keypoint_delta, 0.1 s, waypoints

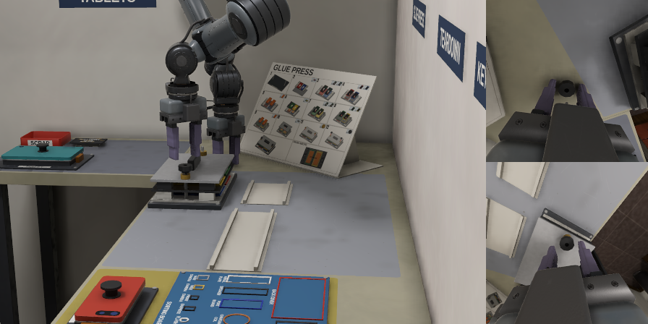R -135 430 1757, 0 100 0, -84 0 -54, 43. L -49 538 2091, 0 100 0, -75 0 -66, 43. Base. Camera 556, 0 25 97, 100 1 0

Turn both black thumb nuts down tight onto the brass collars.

R500500500500500499500500500 L499500501534500526469500470 B500500500
